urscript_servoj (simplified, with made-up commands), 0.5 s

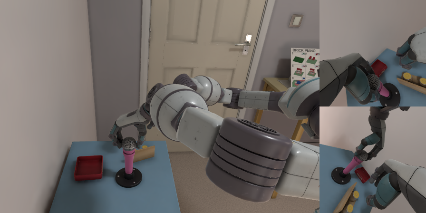R joints 72 55 -34 119 52 -62 9, 757 -231 166, 38 0 -92, 75 58 31, 39, tips 21 28 153, 33 88 155, 9 88 154. L joints 140 21 -111 98 70 -64 81, 795 -76 181, 0 0 -100, -100 8 0, 48, tips 21 -24 153, 30 -92 155, 5 -92 154. Torso joints 411. Camera 648 692 781, 4 -87 -48, -99 -9 6
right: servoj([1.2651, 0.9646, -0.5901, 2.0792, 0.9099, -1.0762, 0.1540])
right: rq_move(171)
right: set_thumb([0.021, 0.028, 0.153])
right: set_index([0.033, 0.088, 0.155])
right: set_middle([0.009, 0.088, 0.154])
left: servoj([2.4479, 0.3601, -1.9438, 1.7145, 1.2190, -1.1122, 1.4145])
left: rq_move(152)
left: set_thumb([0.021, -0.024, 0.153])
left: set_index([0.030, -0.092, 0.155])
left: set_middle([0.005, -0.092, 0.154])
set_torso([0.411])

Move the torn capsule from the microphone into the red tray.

right: servoj([1.2660, 0.9638, -0.5906, 2.0789, 0.9096, -1.0772, 0.1541])
right: set_thumb([0.022, 0.028, 0.153])
right: set_index([0.033, 0.087, 0.155])
right: set_middle([0.009, 0.087, 0.154])
left: servoj([2.4352, 0.1092, -1.9601, 1.4440, 1.4597, -1.6805, 2.2253])
left: rq_move(185)
left: set_thumb([0.022, -0.036, 0.151])
left: set_index([0.030, -0.082, 0.153])
left: set_middle([0.006, -0.087, 0.154])
